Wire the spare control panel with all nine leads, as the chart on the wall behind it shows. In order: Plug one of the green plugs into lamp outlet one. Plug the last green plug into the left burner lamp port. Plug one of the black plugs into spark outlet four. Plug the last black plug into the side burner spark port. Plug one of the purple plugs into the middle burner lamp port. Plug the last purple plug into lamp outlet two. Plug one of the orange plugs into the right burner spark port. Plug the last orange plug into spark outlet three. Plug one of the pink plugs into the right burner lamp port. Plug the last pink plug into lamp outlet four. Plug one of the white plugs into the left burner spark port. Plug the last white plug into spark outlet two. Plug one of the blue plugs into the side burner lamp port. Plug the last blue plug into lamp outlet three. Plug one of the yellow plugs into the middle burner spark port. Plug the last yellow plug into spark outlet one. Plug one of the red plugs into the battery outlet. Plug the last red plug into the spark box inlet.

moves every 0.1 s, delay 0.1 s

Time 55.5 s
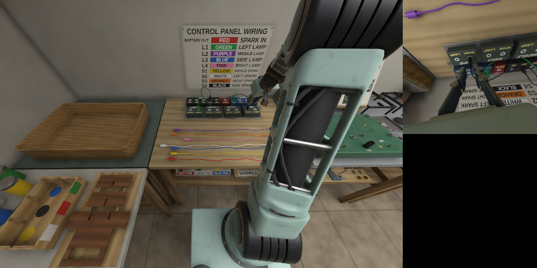C549 R569611404505588547402513486021e535509299

R501484489489490488500
R501485490489489488500e487501501
R501486490489489489500
R501486489488490489500
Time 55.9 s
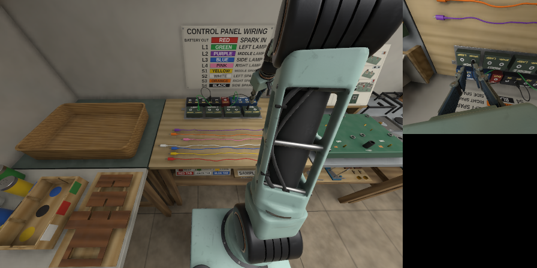C549 R569604399514593534409525467021e530508298

R503487488488490489500
R504491487489489489500
R507498486489489489500
R509504486489490489500
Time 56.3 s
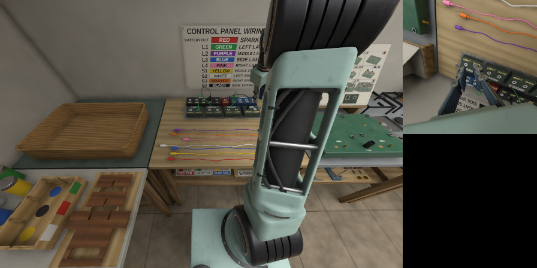C549 R571600393525595521421532448021e527508299

R510509487489490489500
R510511487489489489500
R510511487489489489500
R509512488489490489500
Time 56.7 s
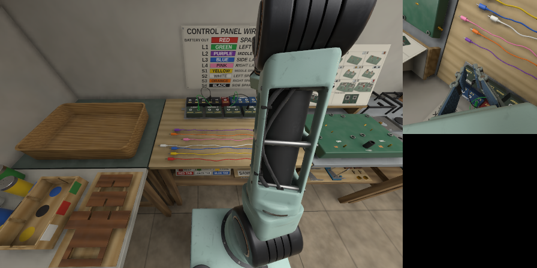C549 R576604387538592510436534431021e525510301

R509512488489490488500
R508513488489489489500
R508513489489489489500
R508513490489490489500
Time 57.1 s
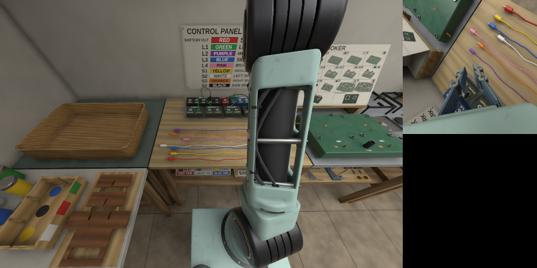C549 R579610382551586503454530416021e521512304

R507514491489489489500
R506516491489489488500
R505517494489489488500
R504517495489490489500
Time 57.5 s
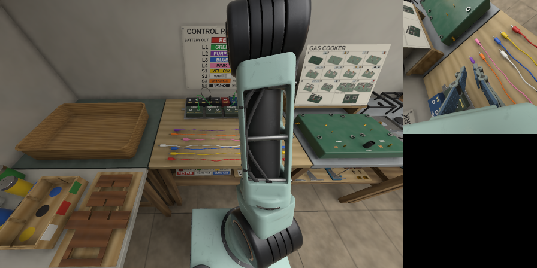C549 R582616379565576499473521406021e516515308

R504517496489490489500
R502517497490489489500
R501518498490489489500e478517514
R501518498490490490500
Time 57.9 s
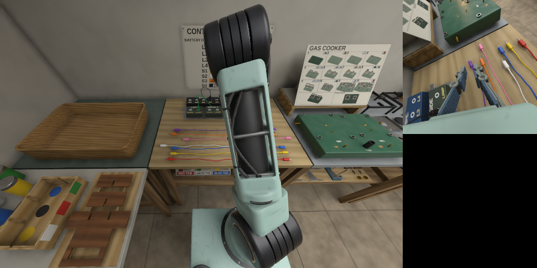C549 R583624377577564499491508401021e508522315

R501516499492493493500
R501514500495495495500
R500508500
R499504500
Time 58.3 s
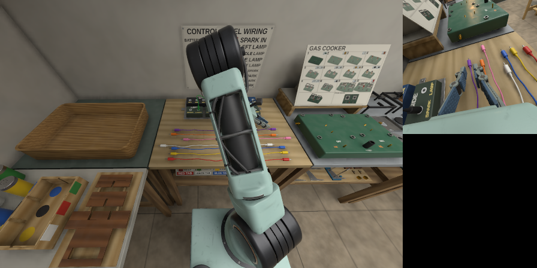C549 R584630377582557500499500400021e504527319

R500501500
hold
hold
R508501500
R517503501
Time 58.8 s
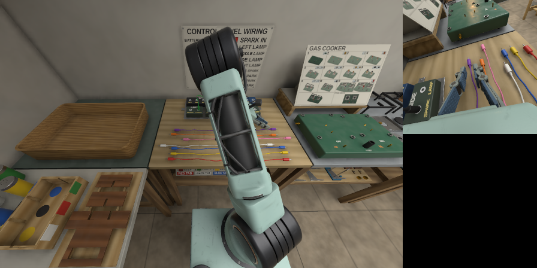C549 R584630377582558500500500400021e504528319

R525506501
R527509501
R519511501
R508512501
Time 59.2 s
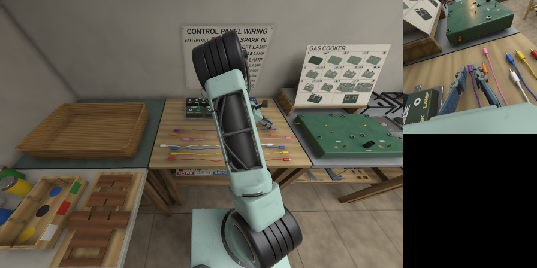C549 R594633377582558499499500400021e508531324

R502510500
R501507500
R500504500
hold
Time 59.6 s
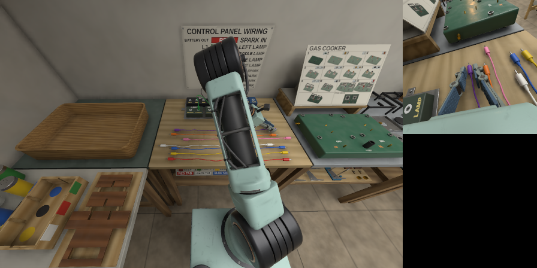C549 R596637377582557499499500400021e507533325

hold
R500503500500499500479
hold
hold
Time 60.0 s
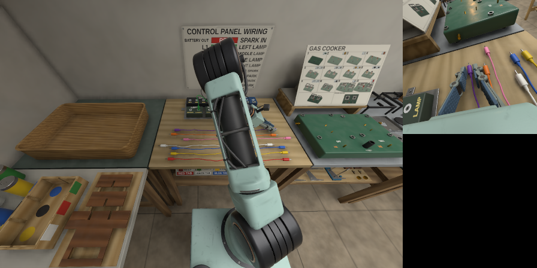C549 R596637377582557500500500400013e507533326

hold
hold
hold
R499497502501501502500
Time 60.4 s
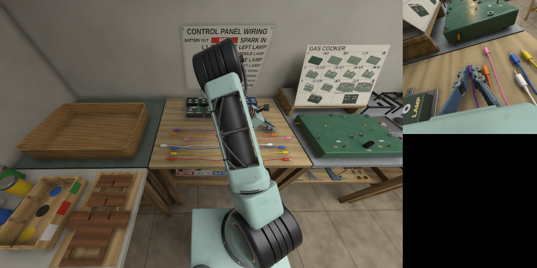C549 R596637377582557500500500400012e507533326

R498487502503502503500
R496476501505505505500
R492472502508508508500
R486473505509510510500
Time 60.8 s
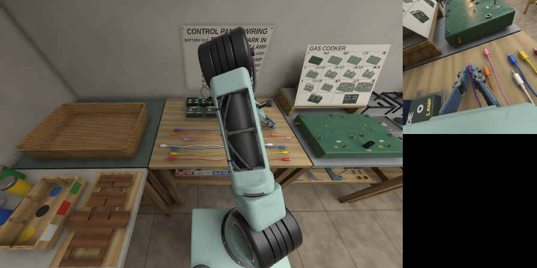C549 R593628378578563499493508401012e511525319

R481477508510511511500
R477481510510511511500
R475483510510511511500
R474485510510510510500
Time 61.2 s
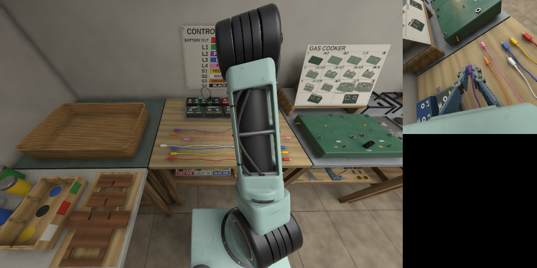C549 R584619382566575498475520405012e516518313

R473485511511511510500
R473485511510511511500
R473485511510510511500
R474484511510510511500
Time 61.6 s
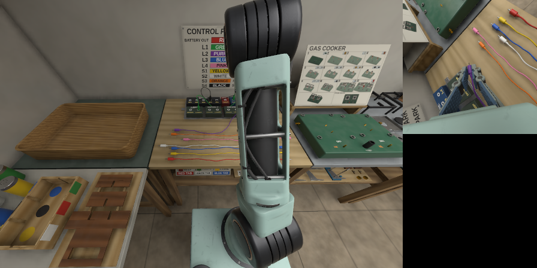C549 R572613387554584501456529415012e518515308

R474485511510510511500
R473485511511511511500
R473485511511511511500
R473484511510510511500
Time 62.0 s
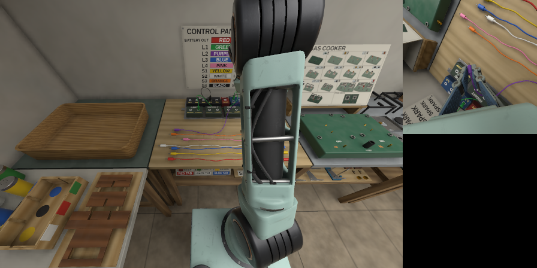C549 R560606392541591508438534429012e520512304

R473486511510510511500
R472487512511510511500
R472488512511510510500
R472489512510511511500
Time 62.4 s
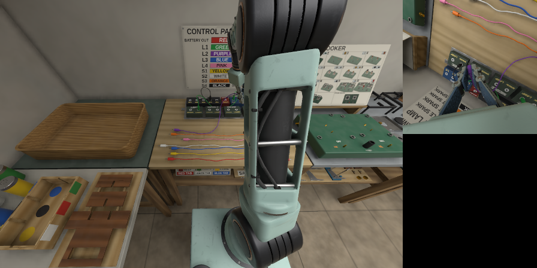C549 R548600397528594518423533445012e520510300

R471491512510511511500
R470493512510510511500
R470495512510510510500
R470498513511510511500
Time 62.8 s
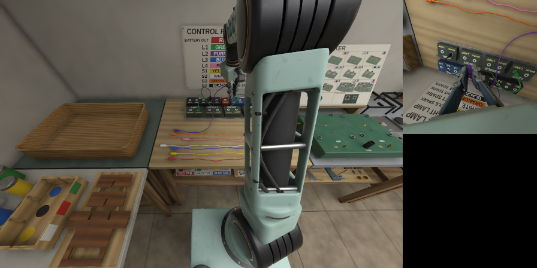C549 R535597403517594528411527463012e519509297

R471503512511510511500
R475511511511510511500
R481521508510510511500e494500497
R488527506510510510500
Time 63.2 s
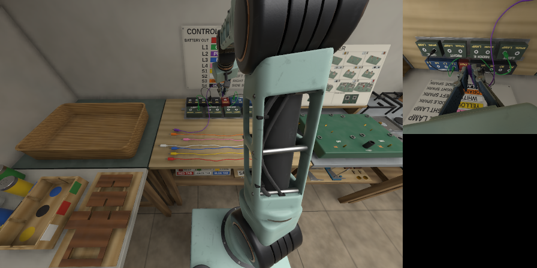C549 R525602408508591542403516482012e517508296

R493530503511510510500
R498530501510509510500
R500528500509509510500
R501524500507507507500
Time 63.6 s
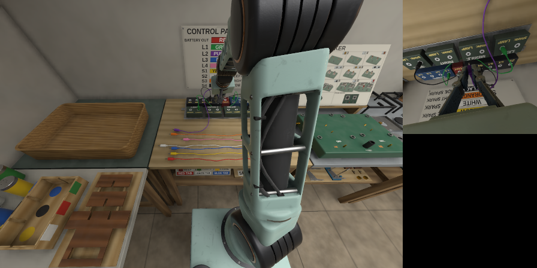C549 R523614409502584554400504498012e518508296

R501519500504504504500
R500512500
R500506500
R500501499500500500500
